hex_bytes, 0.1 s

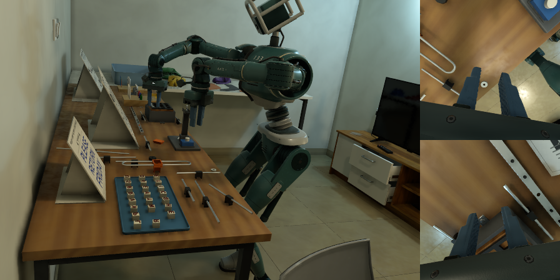R -233 403 1790, 0 100 1, -97 0 23, 33. L -13 353 1332, -1 100 1, 68 0 74, 27. Base. Camera 509, 3 30 95, 99 -11 0

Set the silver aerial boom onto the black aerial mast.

7DD88B83280D7FF720B40800800800800800800C1F800800800
